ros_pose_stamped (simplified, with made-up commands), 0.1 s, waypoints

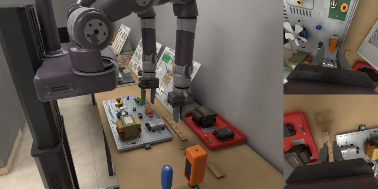R 386 -132 88, -1 0 -100, -100 1 1, 19. L 324 85 72, -12 -15 -98, 99 -2 -12, 39. Base. Camera 15 -768 568, 28 85 -45, 95 -32 -3
right_pose: {position: {x: 0.3859, y: -0.1325, z: 0.0877}, orientation: {x: 0.705, y: -0.709, z: -0.003, w: 0.004}}
right_gripper: {position: 0.0185}
left_pose: {position: {x: 0.3237, y: 0.0845, z: 0.0721}, orientation: {x: 0.706, y: 0.701, z: -0.096, w: 0.013}}
left_gripper: {position: 0.0391}
base: {forward: 0.0000, left: 0.0000, turn_left: 0.000}

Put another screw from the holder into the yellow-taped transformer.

right_pose: {position: {x: 0.3861, y: -0.1323, z: 0.0874}, orientation: {x: 0.705, y: -0.709, z: -0.003, w: 0.004}}
left_pose: {position: {x: 0.3230, y: 0.0856, z: 0.0779}, orientation: {x: 0.708, y: 0.701, z: -0.086, w: -0.028}}
base: {forward: -0.0001, left: 0.0001, turn_left: 0.000}
